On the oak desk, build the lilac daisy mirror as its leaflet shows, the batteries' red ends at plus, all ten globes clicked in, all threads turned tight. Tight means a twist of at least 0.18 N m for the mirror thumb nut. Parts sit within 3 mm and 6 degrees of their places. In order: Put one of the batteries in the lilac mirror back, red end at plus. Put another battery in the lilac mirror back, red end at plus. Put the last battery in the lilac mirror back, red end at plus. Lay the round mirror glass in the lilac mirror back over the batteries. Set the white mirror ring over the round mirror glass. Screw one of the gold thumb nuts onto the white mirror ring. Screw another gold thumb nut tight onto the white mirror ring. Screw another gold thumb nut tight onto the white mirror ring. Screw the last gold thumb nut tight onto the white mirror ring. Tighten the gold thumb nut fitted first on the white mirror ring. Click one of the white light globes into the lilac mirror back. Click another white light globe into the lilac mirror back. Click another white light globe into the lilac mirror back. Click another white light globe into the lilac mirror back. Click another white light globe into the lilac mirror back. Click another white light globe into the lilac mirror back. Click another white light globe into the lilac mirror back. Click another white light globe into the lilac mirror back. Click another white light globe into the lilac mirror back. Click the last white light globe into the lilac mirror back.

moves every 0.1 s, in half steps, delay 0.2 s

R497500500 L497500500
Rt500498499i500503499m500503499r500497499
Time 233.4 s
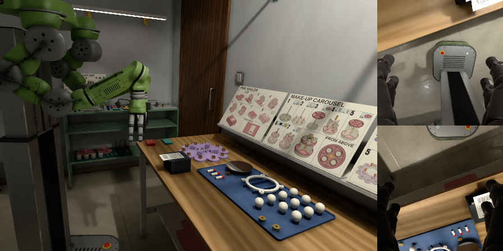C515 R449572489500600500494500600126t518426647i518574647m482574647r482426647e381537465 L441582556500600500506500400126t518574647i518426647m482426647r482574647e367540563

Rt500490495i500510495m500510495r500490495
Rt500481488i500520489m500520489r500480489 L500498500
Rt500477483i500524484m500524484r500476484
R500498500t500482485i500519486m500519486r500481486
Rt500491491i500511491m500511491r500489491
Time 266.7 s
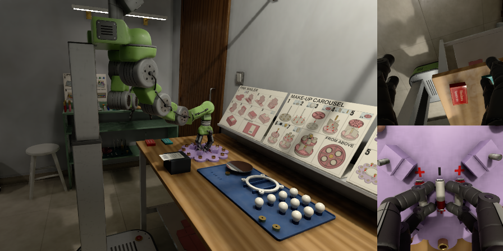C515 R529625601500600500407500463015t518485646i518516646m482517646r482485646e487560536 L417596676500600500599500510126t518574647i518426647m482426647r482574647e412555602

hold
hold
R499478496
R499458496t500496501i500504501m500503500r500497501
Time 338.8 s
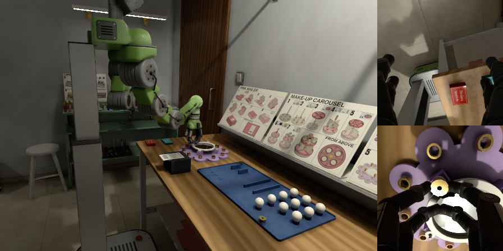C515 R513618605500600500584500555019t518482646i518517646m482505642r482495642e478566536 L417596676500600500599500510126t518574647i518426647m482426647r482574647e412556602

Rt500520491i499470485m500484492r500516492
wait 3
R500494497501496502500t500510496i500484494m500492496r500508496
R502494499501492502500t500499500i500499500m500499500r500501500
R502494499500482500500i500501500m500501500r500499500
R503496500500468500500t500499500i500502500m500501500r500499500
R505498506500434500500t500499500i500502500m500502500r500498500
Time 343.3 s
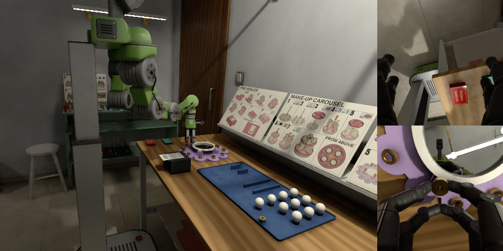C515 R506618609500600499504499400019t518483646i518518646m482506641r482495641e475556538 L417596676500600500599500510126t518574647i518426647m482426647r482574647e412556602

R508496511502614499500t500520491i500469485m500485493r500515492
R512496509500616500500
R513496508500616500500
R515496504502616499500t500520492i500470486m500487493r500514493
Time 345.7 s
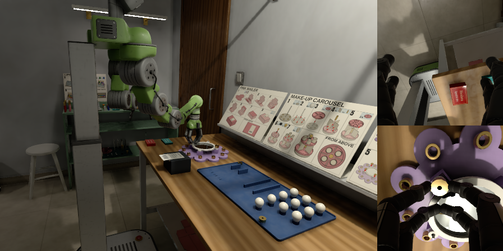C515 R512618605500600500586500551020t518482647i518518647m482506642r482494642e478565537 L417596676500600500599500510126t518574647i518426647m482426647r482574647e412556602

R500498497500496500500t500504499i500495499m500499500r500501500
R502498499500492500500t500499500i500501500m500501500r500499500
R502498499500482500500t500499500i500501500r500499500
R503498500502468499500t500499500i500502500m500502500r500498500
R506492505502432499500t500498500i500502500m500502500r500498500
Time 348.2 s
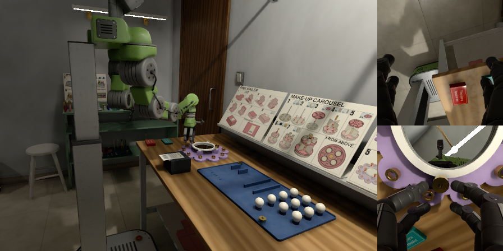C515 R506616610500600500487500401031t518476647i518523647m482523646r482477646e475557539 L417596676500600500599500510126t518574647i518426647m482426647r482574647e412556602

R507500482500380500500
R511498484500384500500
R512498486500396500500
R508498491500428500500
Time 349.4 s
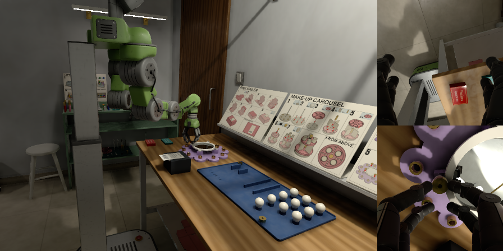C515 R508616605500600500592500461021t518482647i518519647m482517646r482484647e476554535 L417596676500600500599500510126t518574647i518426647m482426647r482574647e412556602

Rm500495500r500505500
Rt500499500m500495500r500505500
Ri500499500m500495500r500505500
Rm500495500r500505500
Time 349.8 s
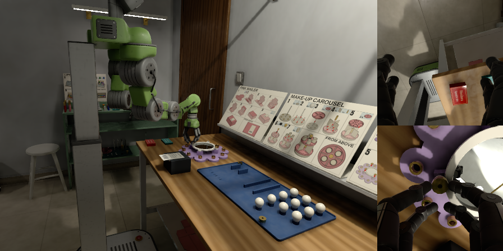C515 R508616605500600500592500461022t518481647i518519647m482512646r482490647e476555535 L417596676500600500599500510126t518574647i518426647m482426647r482574647e412556602

Rm500495500r500504500
Rm500499500r500501500
Rt500513495i500481492m500483490r500518490
Rt500525488i500464481m500467477r500534476
Rt500526487i500462478m500464474r500536473
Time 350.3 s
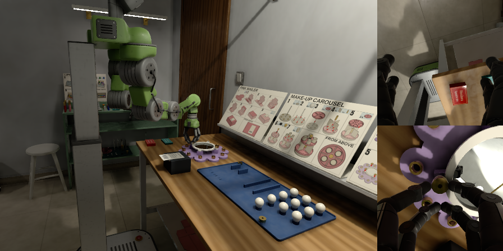C515 R508616605500600500592500461023t518480646i518519647m482508647r482494647e476555535 L417596676500600500599500510126t518574647i518426647m482426647r482574647e412556602

Rt500520490i500467481m500466477r500535475
Ri500466480m500466476r500535475
R498506497t500521489i500465479m500465475r500536474
R496510498500506500500t500522488i500464478m500464474r500537473
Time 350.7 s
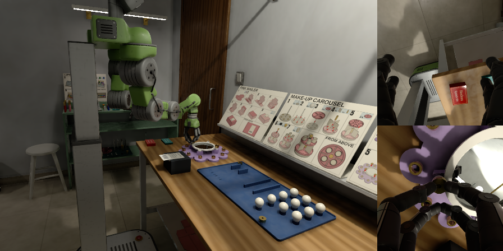C515 R509616605500600500592500461010t518488644i518514645m482505645r482496645e476555535 L417596676500600500599500510126t518574647i518426647m482426647r482574647e412556602

R491510502500546500500t500523487i500463477m500463473r500538471
R486510505498588501500i500463476m500462472
R484510509500612503500t501524486i500462475m500462471r500539469
R487510512500618503500t501525486i500461474m500461470r500540468
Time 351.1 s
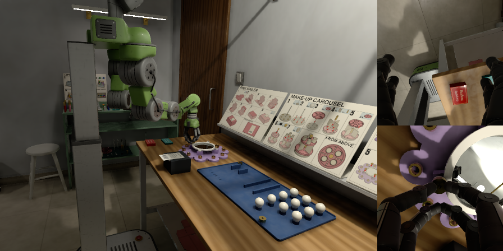C515 R508616605501600501587500450010t518488644i518514645m482505645r482496645e475555535 L416596675500600500599500510126t518574647i518426647m482426647r482574647e412556602

R489510516500618503500t501525485i500460473m500460469r500541467
R493510518500618503500
R498510517500618503500
R500510517501618502500
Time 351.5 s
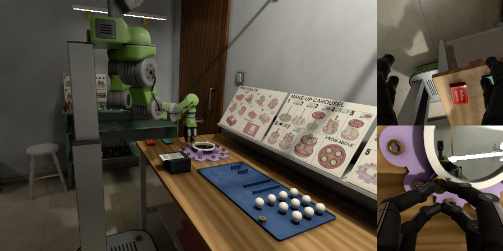C515 R506616608501600500523500403010t518488644i518514645m482505645r482496645e475557537 L417596675500600500599500510126t518574647i518426647m482426647r482574647e412556602

R505510516501618502500
R508510514501618502500
R512510513501618502500
R514510509503618500500
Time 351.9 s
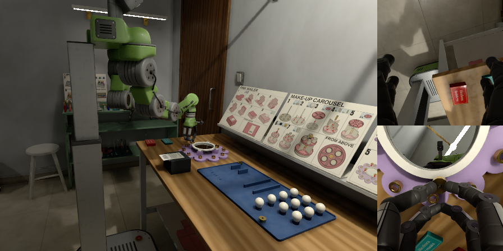C515 R507616611501600499443500418010t518488644i518514645m482505645r482496645e476556541 L416596675500600500599500510126t518574647i518426647m482426647r482574647e412556602

R516510505503618500500
R517510502503616500500
R517510500503612500500
R516510498502602499500
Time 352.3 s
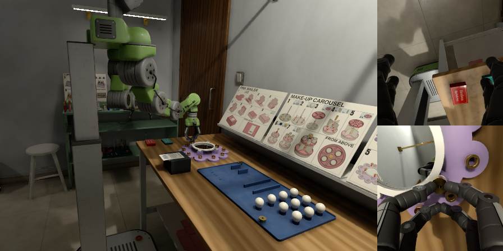C515 R509616613500600499401500487010t518488644i518514645m482505645r482496645e478555543 L416596675500600500599500510126t518574647i518426647m482426647r482574647e412556602

R510510497502570499500
R506510498502536499500
R504510499502514499500
hold
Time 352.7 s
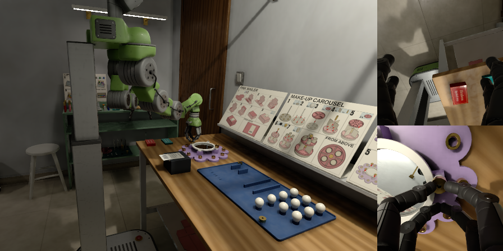C515 R512616613500600499415500552010t518488644i518513645m482505645r482496645e480556544 L416596675500600500599500510126t518574647i518426647m482426647r482574647e412556602

hold
R506510495503540500500
R511510492502572499500
R510510493502564499500
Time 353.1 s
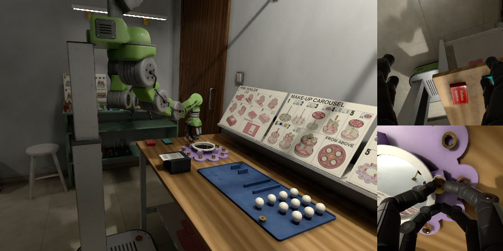C515 R512616612500600499418501557010t518488644i518513645m482505645r482496645e480556544 L416596675500600500599500510126t518574647i518426647m482426647r482574647e412556602

R506510495502536499500
hold
hold
hold
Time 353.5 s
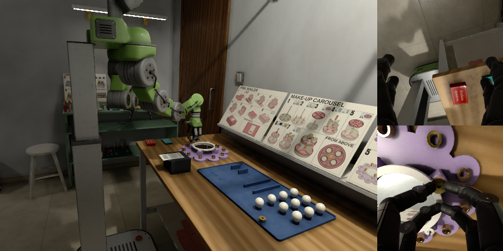C515 R513616611499600499445500583010t518487644i518513645m482505645r482496645e480557543 L416596676500600500599500510126t518574647i518426647m482426647r482574647e412556602

R505510494502540499500
R506510488502574499500
R506510488502566499500
R504510492500536497500
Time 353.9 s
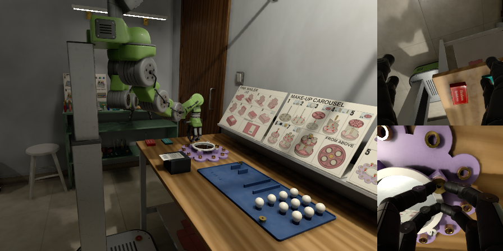C515 R514616611499600499453500588010t518487644i518513645m482505645r482496645e481557542 L416596676500600500599500510126t518574647i518426647m482426647r482574647e412556602

R504510495500516497500
hold
hold
R502510493500526497500
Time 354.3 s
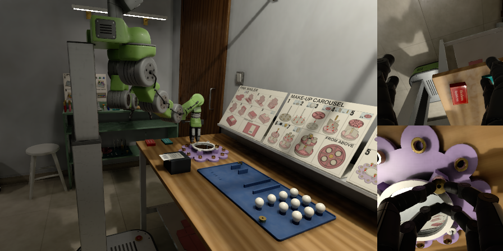C515 R514616610499600500482500598010t518487644i518513645m482505645r482496645e480559541 L416596676500600500599500510126t518574647i518426647m482426647r482574647e412556602

R503510490500548497500
R503510490500542500500
R502510493500524500500
hold
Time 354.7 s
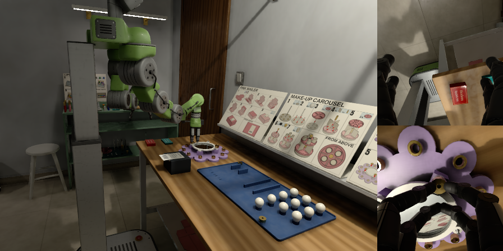C515 R514616609500600500498500600010t518487644i518513645m482505645r482496645e480559541 L416596676500600500599500510126t518574647i518426647m482426647r482574647e412556602

R502510496500506497500
hold
hold
R501510492499528498500
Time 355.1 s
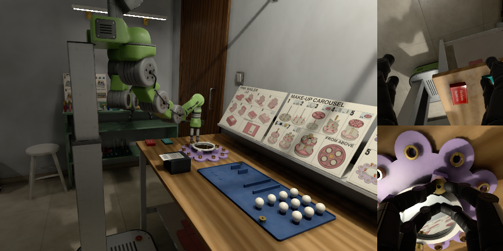C515 R514616609499600500507500600010t517487644i518513645m482505645r482496645e480560540 L416596676500600500599500510126t518574647i518426647m482426647r482574647e412556602

R502510489499548498500
R502510489500544497500
R501510492500524497500
R502510493499512498500
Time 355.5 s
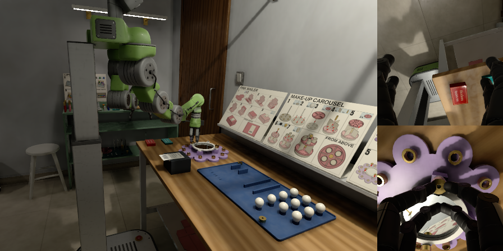C515 R514616608499600500522501598010t517487644i518513645m482505645r482496645e480560540 L416596676500600500599500510126t518574647i518426647m482426647r482574647e412556602

hold
hold
R501510494500502497500r500540467
Rt501519490i500470482m500471480r500529479
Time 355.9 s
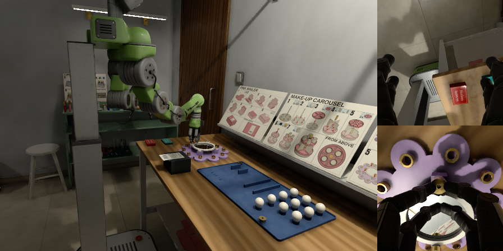C515 R514616608499600500532500595010t517487644i518513645m482505645r482496645e480561540 L416596676500600500599500510126t518574647i518426647m482426647r482574647e412556602

R502506496499500498500t501503499i500491496m500496496r500503495
R502502496499500498500t501497502i500502501m500510501r500489501
R502484496t501489503i500511502m500518502r500482502
R503468488t501486503i500514503r500483503
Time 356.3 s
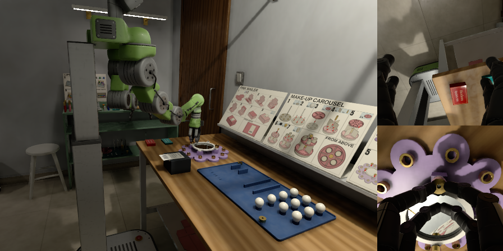C515 R514616608499600500531500595010t517487644i518513645m482506645r482495645e480561539 L417596676500600500599500510126t518574647i518426647m482426647r482574647e412556602

R511458459502496499500t500489501i500511501
R521462424500494500500t500497500i500504500r500495500
R528474401500492500500t500501500m500502500
R532486393497492500500t500502500i500499500
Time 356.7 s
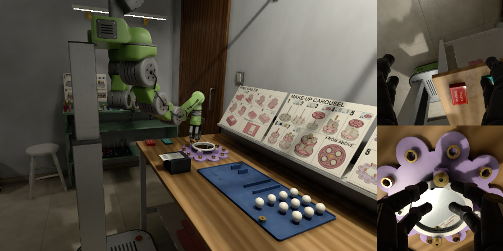C515 R515611605500600500530500595034t518474647i518524647m482522646r482478647e480562537 L417596676500600500599500510126t518574647i518426647m482426647r482574647e412556602

R534496389497492500500
R534498392498494501500
R532500390498494501500
R534500389497492500500
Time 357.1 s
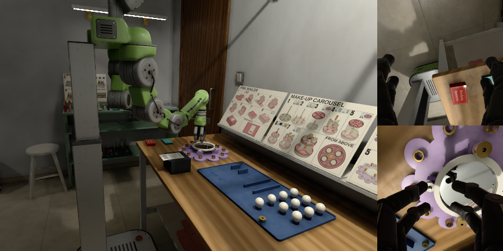C515 R522607584500600501525499597033t518475647i518525647m482524647r482476647e480568524 L417596676500600500599500510126t518574647i518426647m482426647r482574647e412556602

R534500389497492500500
R534500389498492501500
R534500389498492501500
R534500389497494500500
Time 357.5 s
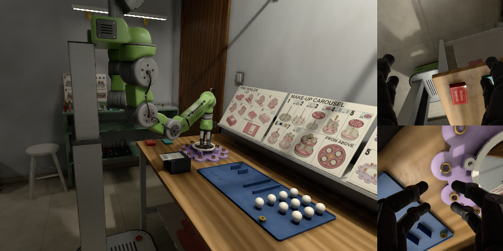C515 R529607563500600501520499598033t518476647i518524647m482524647r482476647e478571510 L417596676500600500599500510126t518574647i518426647m482426647r482574647e412556602

R534502389497494500500
R534502389497492500500
R534500389497492500500
R534500389497492500500
